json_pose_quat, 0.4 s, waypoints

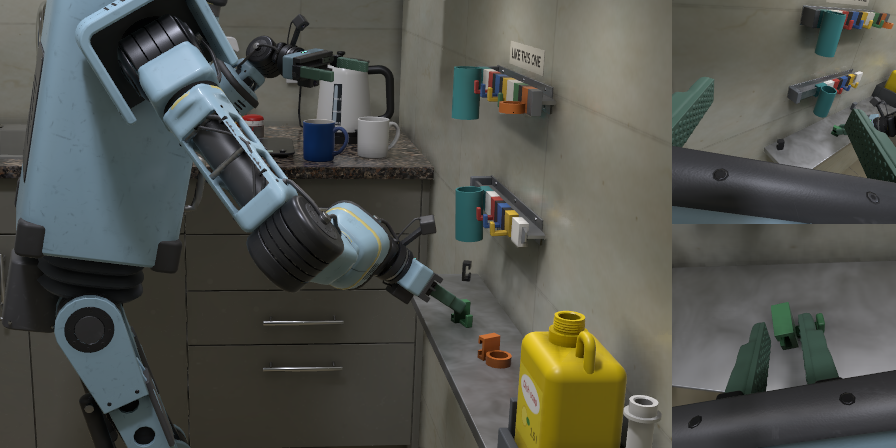R 494 -218 36, 81 3 -58, 4 -100 0, 25. L 456 264 369, 59 -80 -7, -80 -59 -9, 110. Base. Camera -166 -1626 572, 30 92 -25, 95 -30 2
{"right": {"position": [0.494, -0.218, 0.036], "rotation": [0.008, -0.888, -0.018, -0.459], "gripper": 0.025}, "left": {"position": [0.456, 0.264, 0.369], "rotation": [0.280, 0.638, -0.357, 0.622], "gripper": 0.110}, "base": [0.000, 0.000, 0.000]}

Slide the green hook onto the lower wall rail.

{"right": {"position": [0.499, -0.218, 0.033]}, "left": {"position": [0.456, 0.264, 0.370]}}
